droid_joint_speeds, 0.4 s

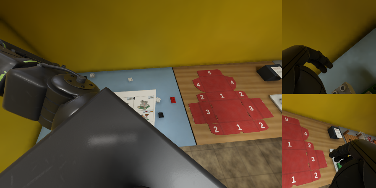R joints -3 116 17 119 -84 58 -140, 461 -331 1263, 0 0 -100, 100 0 0, 81, tips 13 -10 103, 18 89 104, 3 90 105, -11 90 102, -24 88 86. L joints 40 119 -111 106 57 -47 151, 10 654 942, 0 0 -100, 73 -68 0, 58, tips 12 -4 105, 20 -74 106, 5 -75 105, -9 -34 53, -18 -33 47. Torso joints 835. Base. Head 40 61. Camera 100 43 1487, 37 31 -88, 65 -76 0

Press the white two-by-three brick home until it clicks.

[-0.02, 0.02, 0.02, 0.00, 0.01, -0.01, 0.02, 0.00, 0.000, 0.000, 0.000, 0.000, 0.000, 0.000, 0.000, 0.000, 0.000, 0.000, 0.000, 0.000, 0.000, 0.000, 0.000, 0.01, -0.10, -0.07, -0.09, 0.00, 0.06, 0.04, 0.28, 0.000, 0.000, 0.000, 0.000, 0.000, 0.000, 0.000, 0.000, 0.000, 0.000, -0.001, 0.003, 0.000, -0.001, 0.003, -0.001, 0.000, 0.000, 0.000, 0.00, 0.00]
